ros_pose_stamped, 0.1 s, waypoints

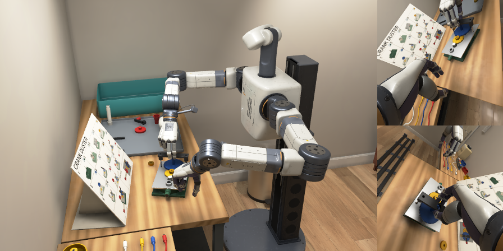R 496 120 107, 0 4 -100, 29 96 4, 21, tips 16 30 124, 23 66 125, 6 66 124, -10 42 56, -22 42 51. L 489 411 132, 0 0 -100, -64 77 0, 40, tips 15 -20 124, 23 -75 125, 6 -75 125, -10 -41 65, -22 -39 59. Base. Camera 677 1453 926, -16 -88 -45, -98 20 -2
right_pose: {position: {x: 0.4962, y: 0.1196, z: 0.1071}, orientation: {x: -0.146, y: -0.989, z: -0.020, w: 0.001}}
right_gripper: {position: 0.0210}
right_thumb: {thumb_x: 0.0155, thumb_y: 0.0303, thumb_z: 0.1235}
right_index: {index_x: 0.0234, index_y: 0.0665, index_z: 0.1248}
right_middle: {middle_x: 0.0057, middle_y: 0.0661, middle_z: 0.1245}
right_ring: {ring_x: -0.0104, ring_y: 0.0421, ring_z: 0.0559}
right_little: {little_x: -0.0220, little_y: 0.0417, little_z: 0.0506}
left_pose: {position: {x: 0.4889, y: 0.4111, z: 0.1319}, orientation: {x: -0.339, y: 0.941, z: -0.002, w: 0.002}}
left_gripper: {position: 0.0400}
left_thumb: {thumb_x: 0.0148, thumb_y: -0.0196, thumb_z: 0.1242}
left_index: {index_x: 0.0234, index_y: -0.0746, index_z: 0.1251}
left_middle: {middle_x: 0.0062, middle_y: -0.0746, middle_z: 0.1254}
left_ring: {ring_x: -0.0102, ring_y: -0.0407, ring_z: 0.0655}
left_little: {little_x: -0.0215, little_y: -0.0387, little_z: 0.0594}
base: {forward: 0.0000, left: 0.0000, turn_left: 0.000}

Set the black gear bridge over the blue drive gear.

right_pose: {position: {x: 0.4963, y: 0.1198, z: 0.0965}, orientation: {x: -0.152, y: -0.988, z: -0.022, w: -0.002}}
right_gripper: {position: 0.0066}
right_thumb: {thumb_x: 0.0165, thumb_y: 0.0463, thumb_z: 0.1187}
right_index: {index_x: 0.0226, index_y: 0.0583, index_z: 0.1227}
right_middle: {middle_x: 0.0055, middle_y: 0.0579, middle_z: 0.1216}
right_ring: {ring_x: -0.0097, ring_y: 0.0413, ring_z: 0.0570}
right_little: {little_x: -0.0214, little_y: 0.0413, little_z: 0.0507}
left_pose: {position: {x: 0.4888, y: 0.4110, z: 0.1320}, orientation: {x: -0.343, y: 0.939, z: -0.004, w: 0.002}}
left_gripper: {position: 0.0402}
left_thumb: {thumb_x: 0.0149, thumb_y: -0.0194, thumb_z: 0.1242}
left_index: {index_x: 0.0234, index_y: -0.0747, index_z: 0.1251}
left_middle: {middle_x: 0.0061, middle_y: -0.0747, middle_z: 0.1254}
left_ring: {ring_x: -0.0103, ring_y: -0.0407, ring_z: 0.0653}
left_little: {little_x: -0.0214, little_y: -0.0389, little_z: 0.0586}
base: {forward: 0.0000, left: -0.0001, turn_left: 0.000}
